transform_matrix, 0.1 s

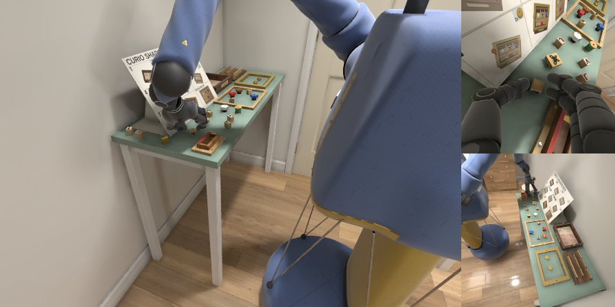R 622 -11 843, 13 -68 -72, -86 -44 25, 31, tips 0 -28 176, 15 25 178, -15 25 178. Base. Camera 204 686 1258, 29 -78 -56, -93 -36 1
matrix: 0.486 -0.864 0.133 0.622 -0.590 -0.437 -0.678 -0.011 0.644 0.251 -0.722 0.843; gripper: 0.031; thumb: 0.000 -0.028 0.176; index: 0.015 0.025 0.178; middle: -0.015 0.025 0.178
base: 0.000 0.000 0.000

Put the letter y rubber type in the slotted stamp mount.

matrix: 0.486 -0.864 0.132 0.622 -0.592 -0.436 -0.678 -0.011 0.643 0.251 -0.723 0.830; gripper: 0.028; thumb: 0.000 -0.027 0.177; index: 0.015 0.024 0.178; middle: -0.015 0.023 0.178
